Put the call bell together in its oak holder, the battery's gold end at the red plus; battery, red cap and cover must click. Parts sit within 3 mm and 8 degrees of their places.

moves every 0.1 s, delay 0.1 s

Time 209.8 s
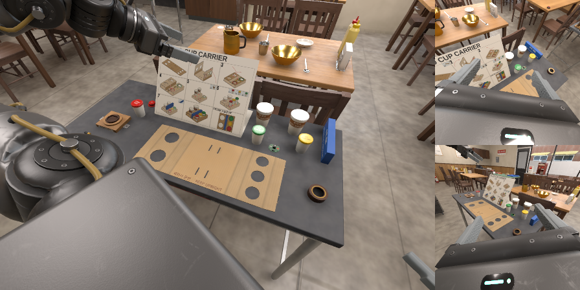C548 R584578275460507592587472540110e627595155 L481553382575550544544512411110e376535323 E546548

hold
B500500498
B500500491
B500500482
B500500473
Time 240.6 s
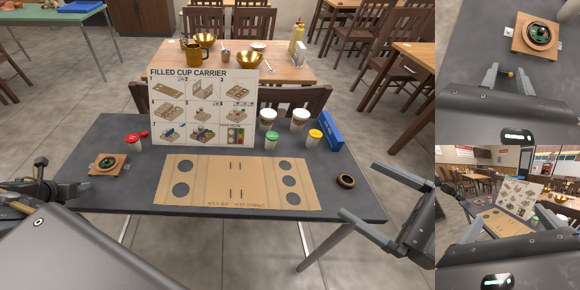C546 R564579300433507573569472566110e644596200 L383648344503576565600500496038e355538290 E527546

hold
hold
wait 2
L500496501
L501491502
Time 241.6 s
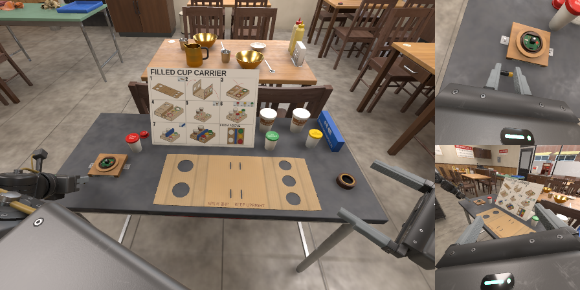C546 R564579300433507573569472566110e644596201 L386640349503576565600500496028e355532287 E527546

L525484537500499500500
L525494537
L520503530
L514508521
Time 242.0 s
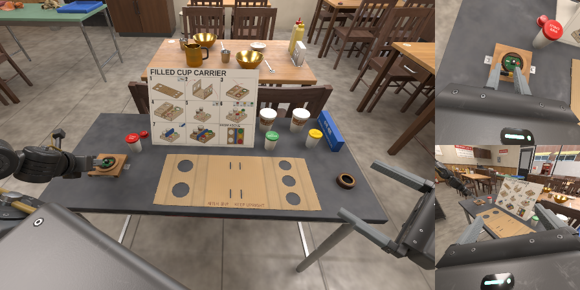C546 R564579300433507573569472566110e644596200 L395636361502576565600500497028e356533291 E527546

L508508512
L504506504
L501502501
L501501500
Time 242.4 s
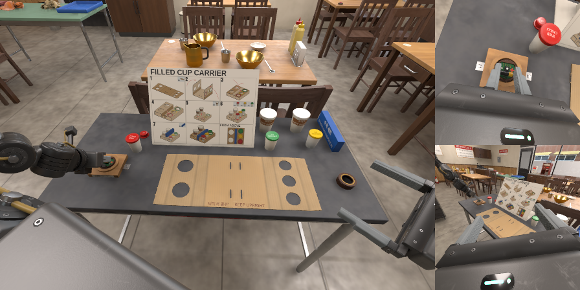C546 R564579300433507573569472566110e644596200 L398639366502576565600500497028e357539296 E527546

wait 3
L500500500
L500501500
L500503500
L499504500
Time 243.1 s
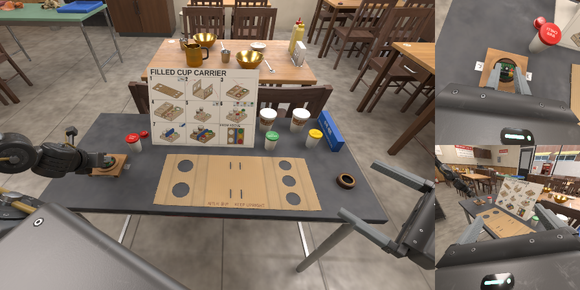C546 R564579300433507573569472566110e644596200 L398639366502576565600500497028e357539297 E527546

L499505500
L500505500
L500504500
L500502500
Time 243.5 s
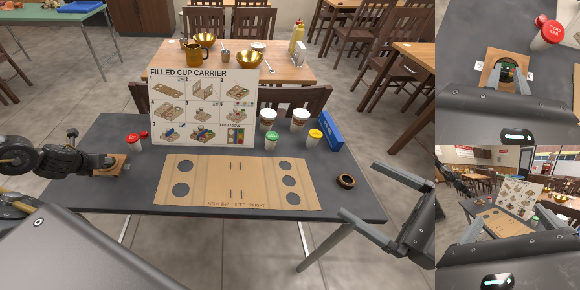C546 R564579300433507573569472566110e644596200 L398641366502576565600500497028e357540298 E527546

hold
hold
L500501500500500500510
L500501500500500500508
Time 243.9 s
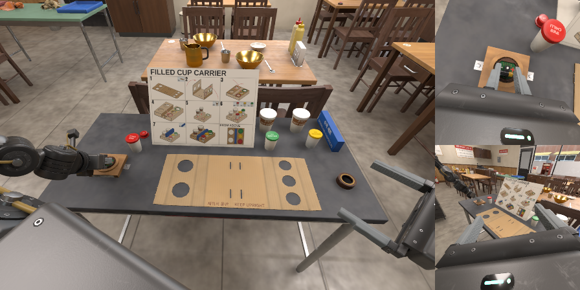C546 R564579300433507573569472566110e644596200 L398641366502576566600500497028e357541298 E527546

hold
hold
hold
hold
hold
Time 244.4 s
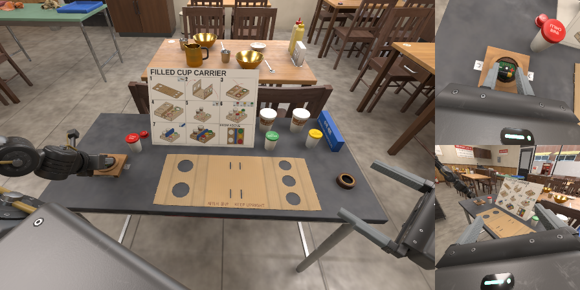C546 R564579300433507573569472566110e644596200 L398641366502575566600500497036e357541298 E527546

hold
L500499500
L500497500
L500495500498500500500
L500494499495501500500
L500496498491501500500
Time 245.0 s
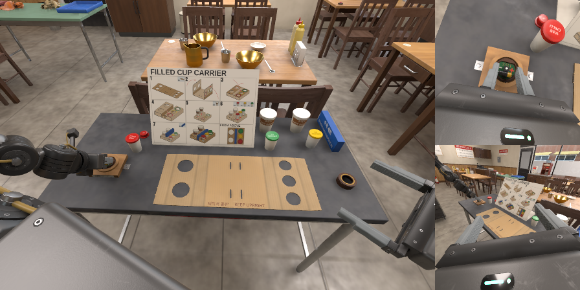C546 R564579300433507573569472566110e645596200 L398640366502576565600500497036e357540297 E527546

L500498497487501501464e500500500
L499500496483502501500
L499501496482502501500
L498503495481501501500
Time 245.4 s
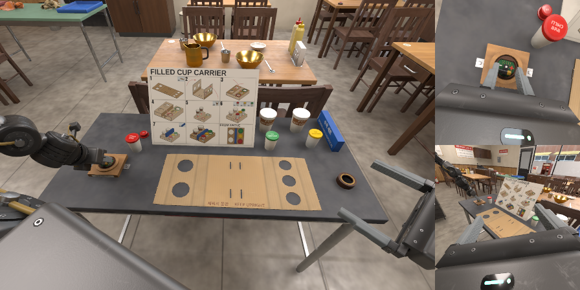C546 R564579300433507573569472566110e644596201 L398639365503586552600500494032e357539298 E527546

L498503494481501502500
L499504495483501502500
L500505496487501501500
L500507498491501500500
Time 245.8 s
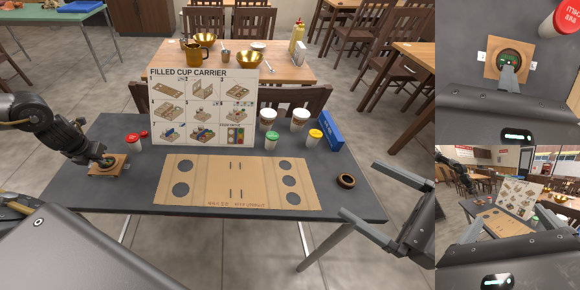C546 R564579300433507573569472566110e645596201 L397640363502596529600500493000e359544303 E527546

L499507498
L500508500498500501500
L500509500
L500509501
